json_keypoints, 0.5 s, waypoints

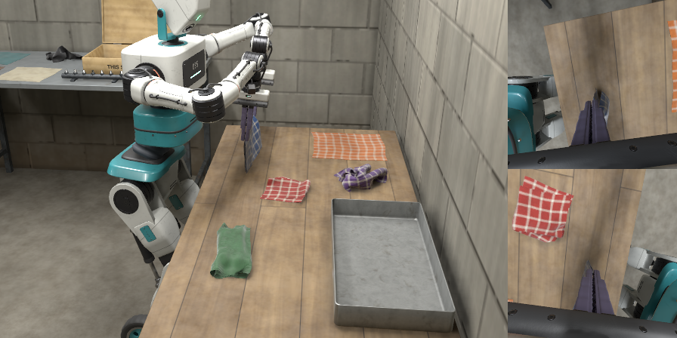R 351 -81 138, -10 -2 -100, -98 -17 10, 3. L 305 173 137, -10 -2 -100, 98 18 -10, 2. Base. Camera 914 -1910 876, -25 88 -41, 96 28 0
{"right": {"points": [362.9, -78.8, 257.1, 362.5, -78.8, 136.5, 340.4, -82.8, 138.7]}, "left": {"points": [316.7, 175.2, 256.5, 315.8, 174.8, 136.0, 294.5, 170.9, 138.1]}, "base": [0.0, 0.0, 0.000]}

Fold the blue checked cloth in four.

{"right": {"points": [406.9, -71.3, 216.6, 396.0, -73.1, 96.5, 372.6, -77.4, 101.1]}, "left": {"points": [360.5, 183.3, 216.7, 349.5, 181.4, 96.6, 326.3, 177.1, 101.2]}}
